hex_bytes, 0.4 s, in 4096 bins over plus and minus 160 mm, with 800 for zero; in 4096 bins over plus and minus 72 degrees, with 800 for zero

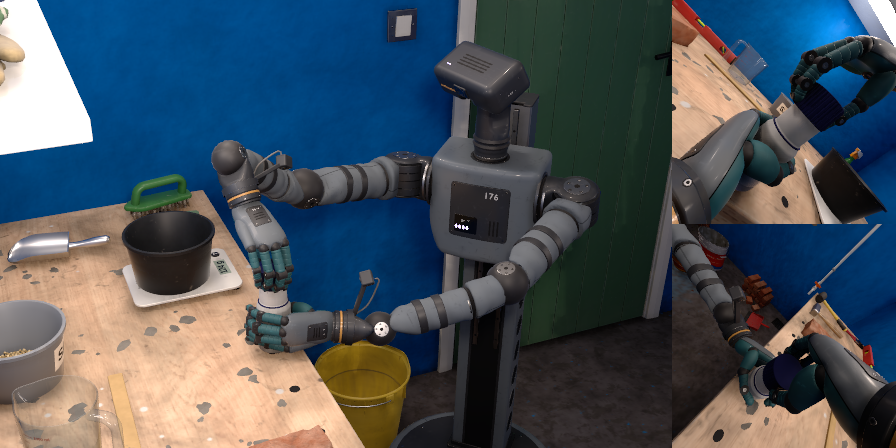R -118 840 1401, 0 100 0, 57 0 -82, 47, tips 15 17 124, 20 79 125, 4 77 125, -12 70 121, -27 72 109. L -143 919 1421, -82 -1 57, 56 13 82, 26, tips 16 -30 121, 22 -73 124, 4 -69 122, -12 -78 122, -26 -90 109. Camera 1868, 0 47 89, 100 0 0

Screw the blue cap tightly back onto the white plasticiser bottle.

8037E3806800800800ABF8008008008008008008008008008008008008008008007FB7FC7FF800800800E32800800800800800800800800800800800800800800800
